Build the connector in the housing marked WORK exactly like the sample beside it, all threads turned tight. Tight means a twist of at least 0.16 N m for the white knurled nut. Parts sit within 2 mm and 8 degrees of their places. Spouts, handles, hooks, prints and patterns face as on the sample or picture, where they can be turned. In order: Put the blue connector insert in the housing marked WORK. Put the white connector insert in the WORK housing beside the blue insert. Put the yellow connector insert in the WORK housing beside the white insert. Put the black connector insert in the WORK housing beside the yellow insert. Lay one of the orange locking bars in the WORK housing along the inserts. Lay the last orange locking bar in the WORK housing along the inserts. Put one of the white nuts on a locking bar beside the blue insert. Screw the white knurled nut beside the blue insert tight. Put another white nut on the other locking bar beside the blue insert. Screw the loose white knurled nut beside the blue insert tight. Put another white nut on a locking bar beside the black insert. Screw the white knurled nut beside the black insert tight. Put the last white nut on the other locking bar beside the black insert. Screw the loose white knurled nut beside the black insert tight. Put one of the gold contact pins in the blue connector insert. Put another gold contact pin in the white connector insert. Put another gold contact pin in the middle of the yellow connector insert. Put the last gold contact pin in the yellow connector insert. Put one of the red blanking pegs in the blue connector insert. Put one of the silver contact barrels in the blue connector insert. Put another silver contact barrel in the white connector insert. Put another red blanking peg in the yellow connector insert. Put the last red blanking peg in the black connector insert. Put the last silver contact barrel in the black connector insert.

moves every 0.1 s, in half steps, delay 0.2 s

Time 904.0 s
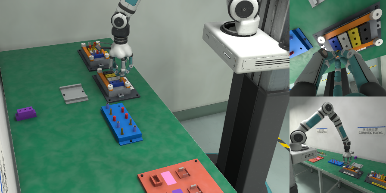C532 R479695609500600500583501556013t500486646i514496646m508512645r492513646l486496646e535548602

R489496413
R488498393
R487498384
R486498383
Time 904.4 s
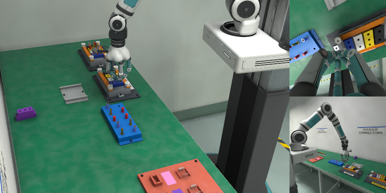C532 R477694593500600500583500556014t500486646i515495646m509512646r492512646l485495646e535547595

R486500387
R489506400
R490514417
R493526442
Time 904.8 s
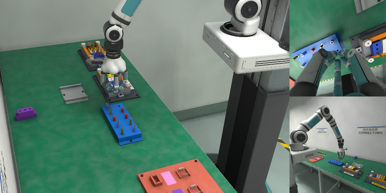C532 R474694567500600500583500556014t500486646i515495646m509512646r492512646l485495646e534549581

R496532462
R497532480
R500526493
R500514500
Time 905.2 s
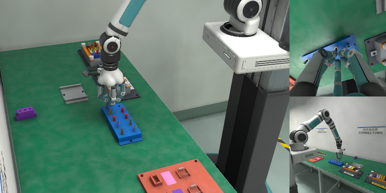C532 R472700555500600500583500556014t500485646i515495646m509512646r492512646l485495646e531555573

R501506502
hold
hold
hold
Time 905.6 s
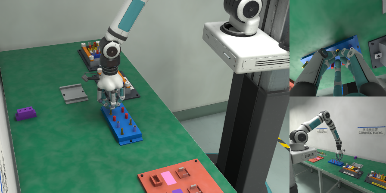C532 R472703554500600500583500556014t500485646i515495646m509512646r492512646l485495646e529558572

R502498503
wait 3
R501504502t500497500i502499500m501502500r498501500l498499500
R502510503
R502516503
R501522502
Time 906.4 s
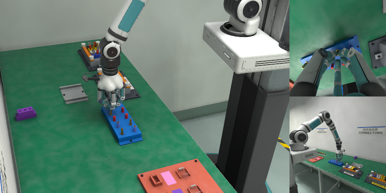C532 R472704554500600500583500556015t500484646i515495646m509513646r491513646l485495646e529558572

R501518502
R501508502
hold
hold
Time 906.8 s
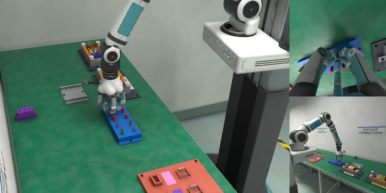C532 R472708554500600500583500556018t500483646i517494646m510514646r490513646l484495646e527561572

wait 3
Rt500503500i497501500m498497500r502498500l503501500
Rt500504500i496502500m498496500r503497500l504502500
Rt500504500i496502500m497496500r503496500l504502500
Rt500504500i495502500m497496500r503496500l505502500
Rt500504500i495501500m497496500r503496500l505501500
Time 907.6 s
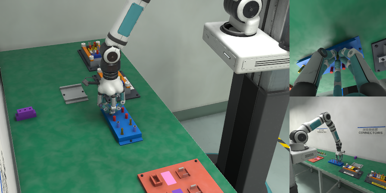C532 R472708554500600500583500556014t500485646i515495647m509512647r491512647l485495647e527561572

Rt500504500i495501500m497496500r503496500l505501500
Rt500505500i494502499m496494500r504495500l506502499
Rt500501499i495502499m497495500r504495500l506502500
Rt500512492i482506487m489484487r511484487l518506487
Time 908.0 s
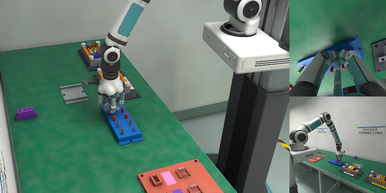C532 R472708554500600500583500556006t500489647i511496647m507509648r493509648l489497648e527561572

Rt500523482i468510472m480473470r520473470l532510471
Rt500530475i460513458m475467456r524467456l540513456
Rt500529476i461513460m476468459r524468459l539513459
R501496502t500528477i462512461m476468460r523468461l538512461
